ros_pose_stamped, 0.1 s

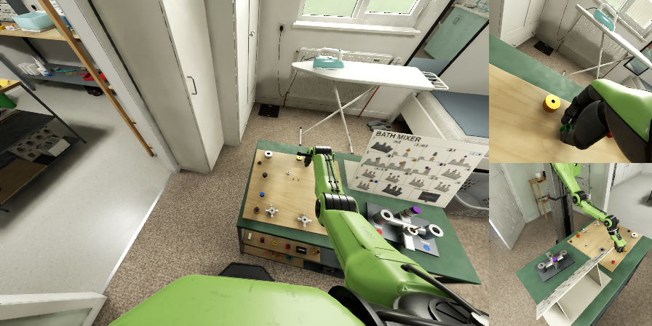R 688 -287 27, 0 0 -100, 96 -29 0, 8, tips 15 32 125, 24 56 126, 7 55 126, -10 40 66. Base. Camera 124 6 734, 60 5 -80, 9 -100 0
pose: {position: {x: 0.6885, y: -0.2869, z: 0.0274}, orientation: {x: -0.804, y: -0.595, z: -0.001, w: 0.000}}
gripper: {position: 0.0081}
thumb: {thumb_x: 0.0152, thumb_y: 0.0324, thumb_z: 0.1246}
index: {index_x: 0.0240, index_y: 0.0559, index_z: 0.1259}
middle: {middle_x: 0.0067, middle_y: 0.0550, middle_z: 0.1259}
ring: {ring_x: -0.0098, ring_y: 0.0404, ring_z: 0.0664}
base: {forward: 0.0000, left: 0.0000, turn_left: 0.000}

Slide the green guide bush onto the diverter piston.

pose: {position: {x: 0.6883, y: -0.2869, z: 0.0271}, orientation: {x: -0.804, y: -0.595, z: -0.001, w: 0.001}}
gripper: {position: 0.0000}
thumb: {thumb_x: 0.0162, thumb_y: 0.0404, thumb_z: 0.1226}
index: {index_x: 0.0229, index_y: 0.0544, index_z: 0.1248}
middle: {middle_x: 0.0056, middle_y: 0.0533, middle_z: 0.1248}
ring: {ring_x: -0.0099, ring_y: 0.0404, ring_z: 0.0633}
